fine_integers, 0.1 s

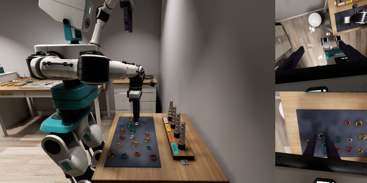R 416 -88 40, 0 0 -100, -5 -100 0, 32. L 340 180 514, 0 0 -100, 0 -100 0, 128. Base. Camera 511 -769 420, -12 94 -31, 99 12 -2
41557,-8818,3981,31403,-726,15,3154,33978,18015,51432,31400,28,5,12800,0,0,0

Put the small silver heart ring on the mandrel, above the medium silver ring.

41559,-8819,2381,31405,-694,-7,3154,33976,18011,51433,31401,27,7,12800,-13,6,0
